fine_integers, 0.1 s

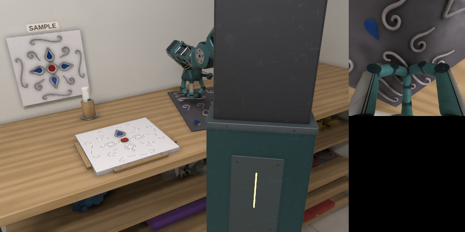R 510 269 17, 0 -1 -100, -60 80 0, 4, tips 0 -9 135, 12 7 137, -7 4 136. Base. Camera -808 30 538, 89 22 -41, 22 -97 -4
51023,26931,1745,9834,-29800,82,423,0,-860,13536,1224,707,13694,-737,425,13634,0,0,0

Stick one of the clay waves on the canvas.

48583,27489,3326,11480,-29207,84,0,0,-686,13388,600,293,13292,-363,240,13285,-21,0,-4
